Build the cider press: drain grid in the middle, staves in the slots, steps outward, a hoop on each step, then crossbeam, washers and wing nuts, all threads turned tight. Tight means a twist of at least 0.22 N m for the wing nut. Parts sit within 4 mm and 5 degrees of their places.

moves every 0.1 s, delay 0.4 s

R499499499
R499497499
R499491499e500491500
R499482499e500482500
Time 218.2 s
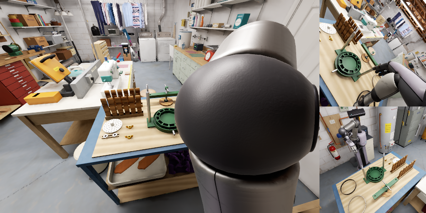C538 R550554344500600500467500595080t513490603i518589604m503590605r489590602e514516266 E481537

R499473499e500475500
R499467499e501473500
R499467500e501473500
R499470500e501473500
R499474500e500474500
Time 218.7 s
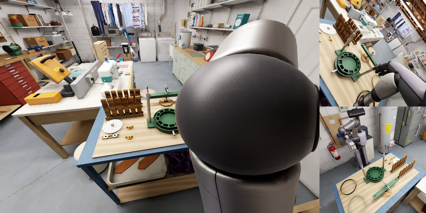C538 R551554344500600500467500595080t513490603i518589604m503590605r489590602e514515266 E481537

R498474499e500474500
R499476499e499474500
R499480499e498475500
Re499483500
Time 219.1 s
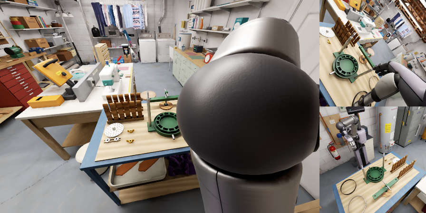C538 R551552344500600500467500595080t513490603i518589604m503590605r489590602e514515266 E481537

hold
hold
hold
hold
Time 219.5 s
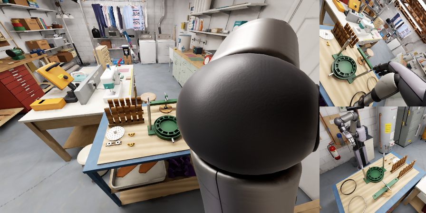C538 R551553344500600500467500595080t513490603i518589604m503590605r489590602e514516266 E481537

hold
E502507
E508524
E513540
E514542
hold
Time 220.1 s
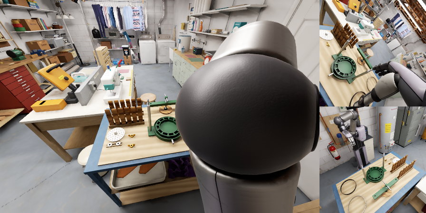C538 R551554344500600500467500595080t513490603i518589604m503590605r489590602e514516266 E481538

hold
hold
hold
hold
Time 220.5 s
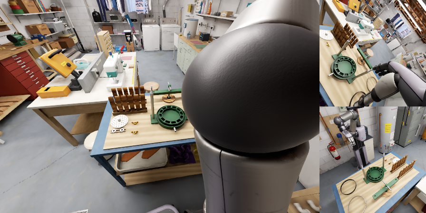C546 R556551343500600500472500596080t513490603i518589604m503590605r489590602e516513267 E484545

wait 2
B503500501
B513499503
R498499500 B528497507
B542495510
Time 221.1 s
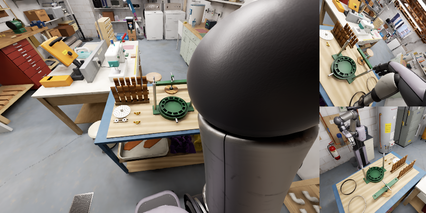C548 R557550343500600500473500596080t513490603i518589604m503590605r489590602e516513267 E484547

B553494513
B560494515
B562494516
B557494514
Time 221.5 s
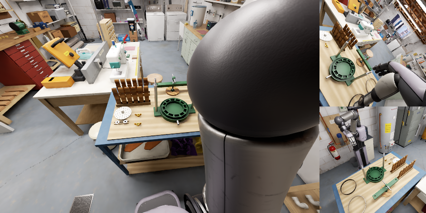C547 R557550343499600500473500596080t513490603i518589604m503590605r489590602e516513269 E484547

B548495512
B536496509
B521498506
hold
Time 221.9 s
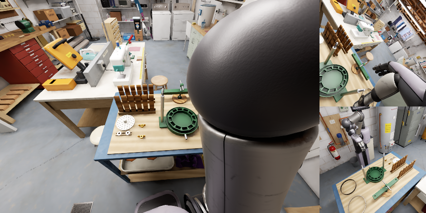C548 R557550342500600499473501596080t513490603i518589604m503590605r489590602e517512263 E484547

hold
hold
hold
hold
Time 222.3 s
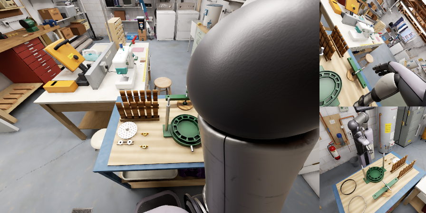C548 R557550342500600499473501596080t513490603i518589604m503590605r489590602e516512265 E484547

hold
hold
hold
hold
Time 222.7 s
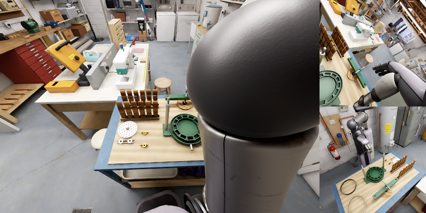C548 R557550343500600500473500596080t513490603i518589604m503590605r489590602e516513267 E484547

Rr500499500
Ri501500500m501500500r500485501
Ri502500500r501459492
Rm502500500r502446467
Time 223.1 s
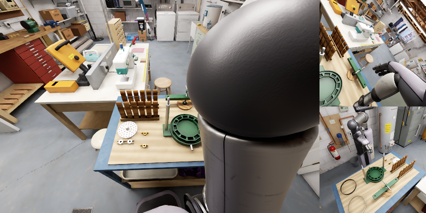C548 R557550343500600500473500596080t513490603i518589604m503590605r489590602e516513267 E484547

Rr502460457
Rr502482464
Rr501497483
Rr500499494
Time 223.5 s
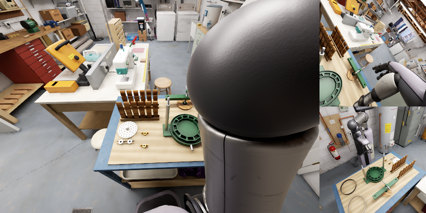C548 R557550343500600500473500596080t513490603i519589604m504590605r490551595e516513267 E484547

Rr500500496
R497500500
R494502501499498500500r500501498
R489505503498497501500
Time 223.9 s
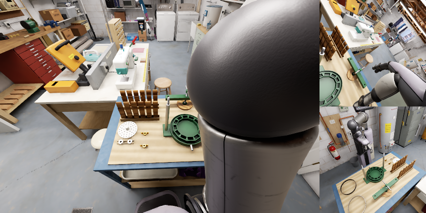C548 R557550343500600500473500596080t513489603i520589604m505590605r492533559e516513267 E484547

R482508505497494502500e503500501
R475511507495492503500e504499501
R467514508494490504500e506499501
R460516508493488505500e505499503
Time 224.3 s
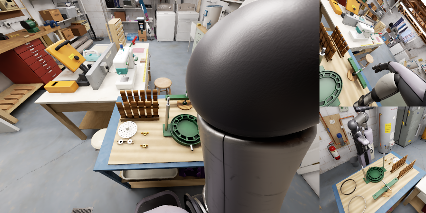C548 R556551343499600499471501596080t513489603i520589604m505590605r492534556e516513267 E484547

R453517507493486506500e505499503
R445517505492483506500e506499503
R438517502491481507500e507499503
R431516497491479507500e508500503
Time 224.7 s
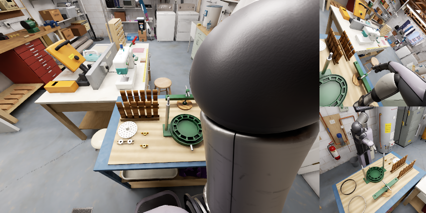C548 R545556346495600492461506592080t513489603i520589604m505590605r492534556e517513268 E484547

R426513492491477508500e507500503
R422509485491476508500e508499503
R419505478491475508500e508499503
R420503471490475506500e508499504
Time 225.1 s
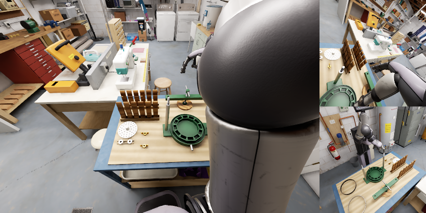C548 R522562346491597478438512578080t513489603i520589604m505590605r492534556e519512269 E484547

R424504464488476502500e507501505
R431507459487478497500e506502508
R441511456486482490500e506504511
R451515458488487483500e504506515
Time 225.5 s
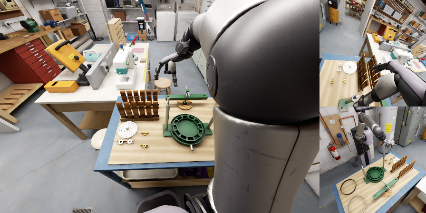C548 R495565338492593464417514554080t513489603i520589604m505590605r492534556e522512270 E484547

R461517464491493477500e503508518
R469517472498498474500e502509520
R474514482504503475500e502510520
R477511491510507479500e502511520
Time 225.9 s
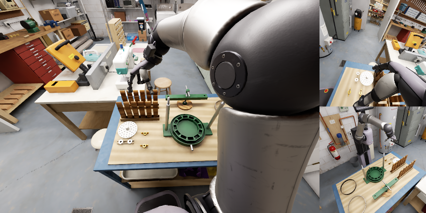C548 R477568325509587451411529534080t513489603i520589604m505590605r492534556e524513273 E484547

R479507501515510483500e501511519
R480503509519513487500e501512518
R480500515521516492500e501512517
R480497519522518497500e502512517
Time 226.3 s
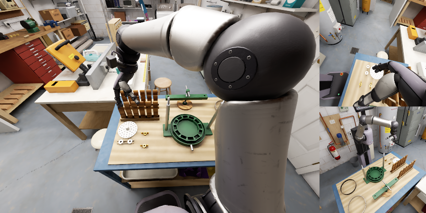C548 R469573317534581452424554536080t513489603i520589604m505590605r492534556e524517280 E484547

R480494523522519501500e502512516
R481490524521519504500e501511515
R481488525520519507500e501511513
R482485524519518510500e502510511
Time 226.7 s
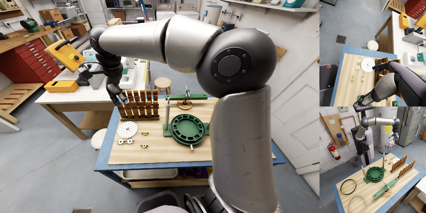C548 R462574322537586465439551560080t513489603i520589604m505590605r492534556e524521286 E484547

R483484523518517512500e502509510
R485483521516515512500e502509509
R487483518513513512500e501508509
R489484515511511511500e501506507
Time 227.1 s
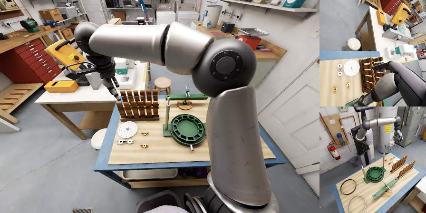C548 R455571331524595480452530583080t513489603i520589604m505590605r492534556e525525291 E484547

R491486512509509510500e501505506
R493488509507507508500e501504504
R495492506505505505500e500503503
R498495503
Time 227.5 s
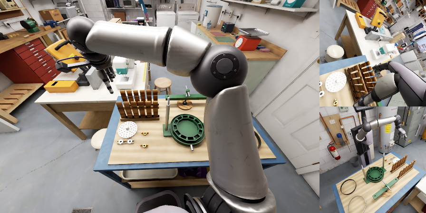C548 R449565339508599493464509593080t513489603i520589604m505590605r492534556e525528294 E484547

R499498500501501501500
hold
hold
hold
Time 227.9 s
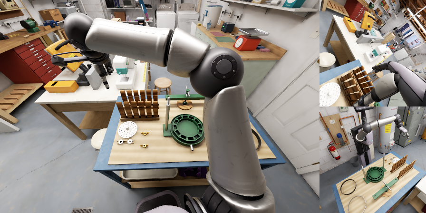C548 R447562342500600500471500596080t513489603i520589604m505590605r492534556e525529295 E484547

R499499499
R499506499t500507501i500490501m500493500
R499519499t500512501i500485501m500488500
R500536499m500488500
R500550499t500512500i500489500m500488500e506511511
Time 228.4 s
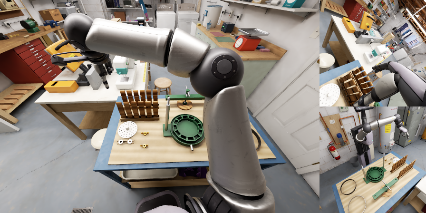C548 R447562342500600500471500596080t513489603i520589604m505590605r492534556e526529295 E484547

R500559499t500512500i500488500m500488500e505515513
R500563499t500513500i500494500m500488500e502517514
R500563499t500506500i500495500m500495500e499516512
R499563499t500504500i500497500m500495500e496517512
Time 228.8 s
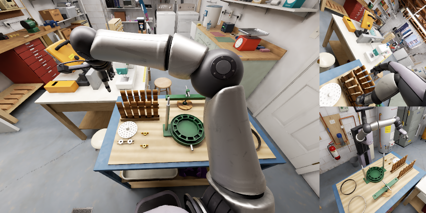C548 R447572342500600500471500596061t513502604i520574605m505577605r492534556e527530297 E484547

R499562499t500502500m500498500e493518511
R499563499t501517497i499491499m500490498r500500498e491520511
R500563499t500502500i500498500m500498500r500500499e489522511
R500563499i500501500m500501500e488525511
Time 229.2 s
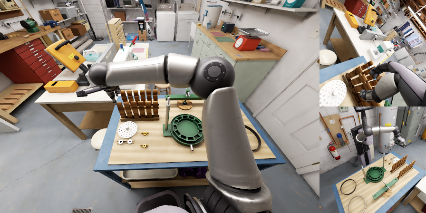C548 R447594342500600500471500596041t513512604i520566605m505567605r492534556e527536301 E484547

R500562498i501504500m500504501r500500501e486527511
R500562498e485529510
R500558499e486529509
R500550499e487528507
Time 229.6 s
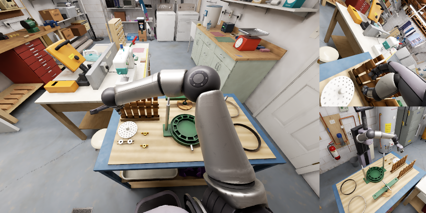C548 R447616342500600500471500596031t513518604i519561605m505562605r492534555e523544305 E484547

R500536499
R499519499
R500507499
hold
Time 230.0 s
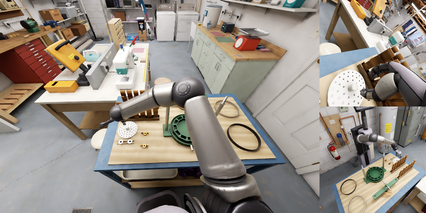C548 R447638342500600500471500596036t513515604i520564605m505564605r492534556e519554308 E484547

hold
hold
hold
hold
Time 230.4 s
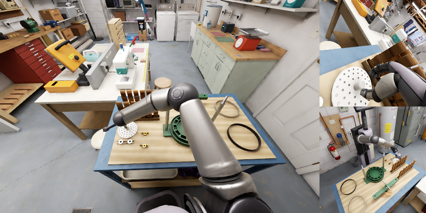C548 R447642342500600500471500596036t513515604i520564605m505564605r492534556e517557309 E484547

R499498499
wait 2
R500499498
hold
R500499499
R500500499i500499500m500499500
R500508499
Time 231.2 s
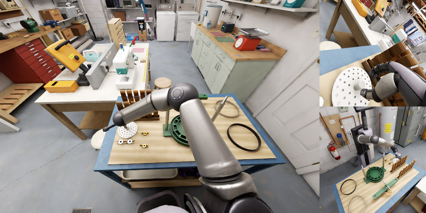C548 R447641342500600500471500596036t513515604i520564605m505564605r492534556e517556309 E484547

R500519499
R500527499
R499528499t500501500
R499521499
hold
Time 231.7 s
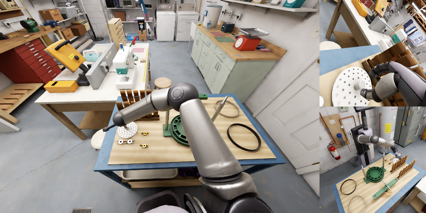C548 R447644342500600500471500596036t513515604i520563605m505563605r492534556e516558309 E484547

hold
hold
Rt500503500i500497500m500496500
Rt500505500i500496500m500495500
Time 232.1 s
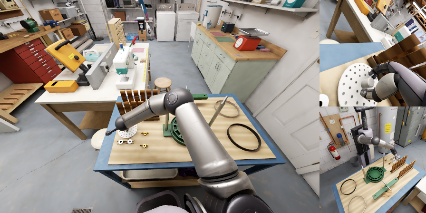C548 R447652342500600500471500596035t513515604i520563605m505563605r492534556e514563309 E484547

Ri500496500m500495500
Rt500505500i500496500m500495500
Rt500504500i500496500m500495500
Rt500504500i500496500m500495500
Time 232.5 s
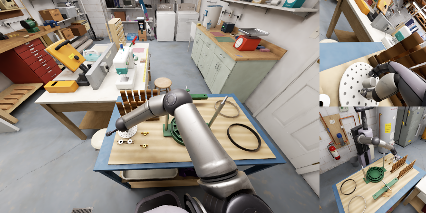C548 R447652342500600500471500596029t513518605i520560605m505560605r492534556e514563309 E484547

Rt500504500i500496500m500495500
Rt500504500i500496500m500495500
Rt500499500i500496500m500499500
Ri500496500
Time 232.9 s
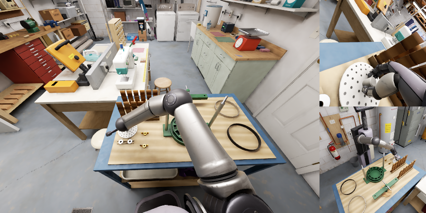C548 R447652342500600500471500596020t513522605i520556605m505555605r492534556e514563309 E484547

Ri500495500
Rt500506499i500499500m500497499
Rt501515496i499497498m500493497r500500498
Rt501516496i499497498
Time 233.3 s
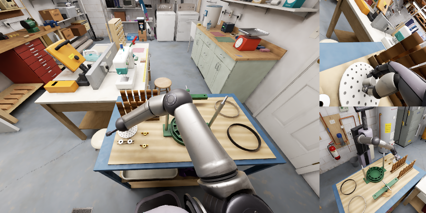C548 R447652342500600500471500596018t513522605i520552605m505553606r492534556e514563309 E484547

Rt501516496i499495498m499492497r500500497
Rt501515495i499494498
R500499499r500500498
Rm500491496r500500498
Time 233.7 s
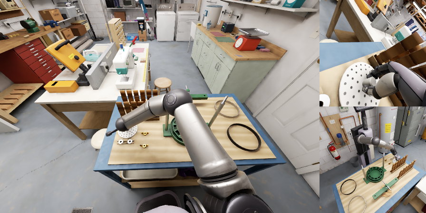C548 R447652342500600500471500596015t513524604i520551605m506552605r492534554e514563309 E484547

Rt501514496i498493498r500500498
hold
R500498499r500500498
R500489499500501500500
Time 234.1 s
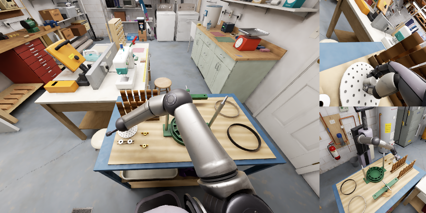C548 R447652342500600500471500596014t513525604i520551605m505552605r492534551e514563309 E484547

R501478498500502500500
R509470490500510499500r500501498
R520468479500519498500e509473495
R531468468499526496500t500517494m500491496e511472494
R540467463498528495500t501519493i499492497m500490495r500501499
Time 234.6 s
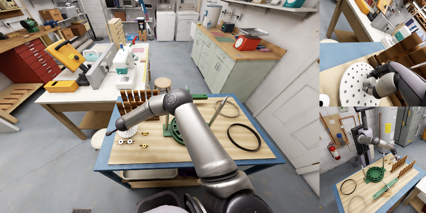C548 R447649341500600500472500596015t513524604i519551605m505552605r492534549e515561309 E484547

R546469462497528494500t501521492i499491496m500489495
R550471463496526493500i499491497
R553474466495524492500t501520493e525476494
R556477470493522491500m499488495
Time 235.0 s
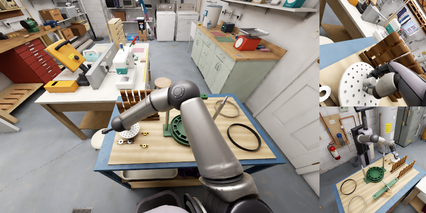C548 R456638333503600498497502600014t513525604i519551605m505552605r492535548e518551307 E484547

R560482476492518490500
R563487482491515489500e540487496
R566492489490510489500e545492496
R567497495490507490500e549497495
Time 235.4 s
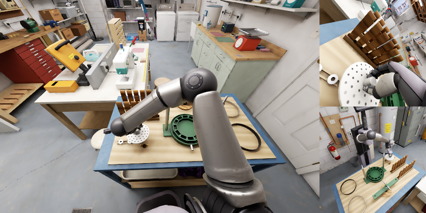C548 R474629321510599491526506596014t513525604i520551605m506552605r492536547e527542305 E484547

R567501503492503492500e552500493
R566504509494501494500e554503491
R564507517498497497500e557506487
R562509523502495500500e560510482
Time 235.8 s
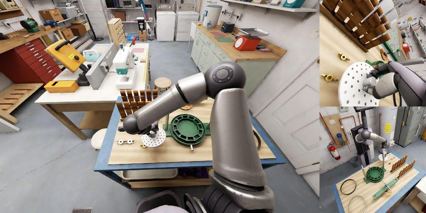C548 R500626316520595477542512590014t513525604i520551605m505552605r492536547e541538303 E484547

R559511530507492505500e566516476
R556512535510490510500e571524468
R551513539513489515500e574535460
R546515539515488518500
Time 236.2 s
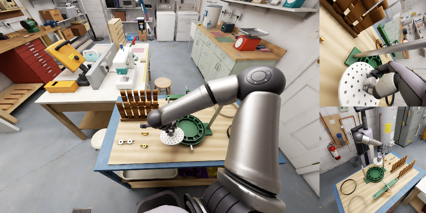C548 R520628321524594475540514591014t513525604i520551605m505552605r492536547e561540299 E484547

R534517532514491516500
R521519522510495511500
R509514512506499506500
hold
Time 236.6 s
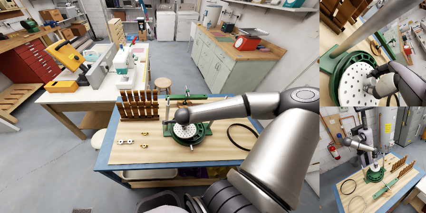C548 R539634337508599493525505597014t513525604i520551605m505552605r492536547e586551286 E484547

R500501502
hold
hold
hold
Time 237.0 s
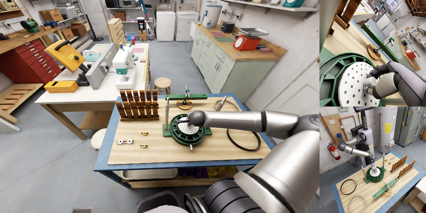C548 R543638341500600500523500597014t513525604i520551605m505552605r492536547e594560280 E484547

hold
R498498500
hold
R498499500
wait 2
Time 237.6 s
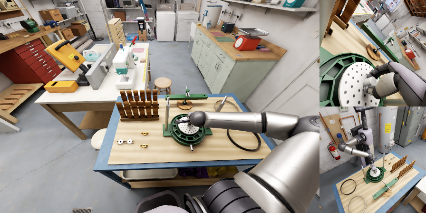C548 R543638341500600500523500597014t513525604i520551605m505552605r492536547e594560280 E484547

R499499500
hold
R499501499
R499504499501500499500
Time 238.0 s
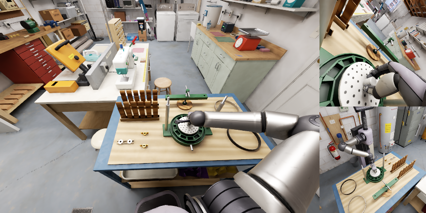C548 R543638341500600500523500597014t513525604i520551605m505552605r492536547e594560281 E484547

R499507498
R499508499
R499510499
R499511499
R499513499
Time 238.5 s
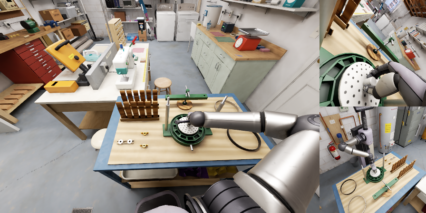C548 R543640341501600501523499597014t513525604i520551605m505552605r492536547e593560281 E484547

R499514500
R499513500
hold
R499503499
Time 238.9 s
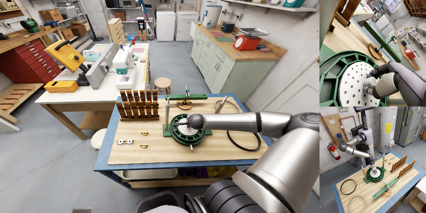C548 R543644341501600501523499597014t513525604i520551605m505552605r492536547e592560283 E484547

hold
hold
hold
hold
